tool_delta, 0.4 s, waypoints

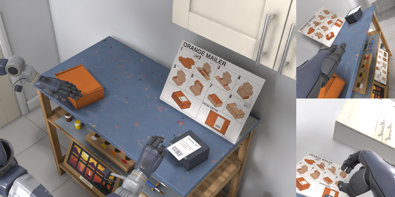R 32 1083 930, 43 34 84, 30 -93 22, 26, tips 15 26 124, 24 68 125, 6 67 125, -10 40 66, -21 39 60. L -388 1155 1229, 17 99 -1, -98 17 5, 30, tips 56 -104 74, 27 -143 97, 4 -154 102, -18 -145 97, -40 -123 85. Base. Camera 2039, 0 68 74, 100 0 0

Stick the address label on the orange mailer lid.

R469429550500500500501t500500500i500500500m500500500r500500500l500500500 L499500500t500500500i500499499m500500500r500500500 B500500500
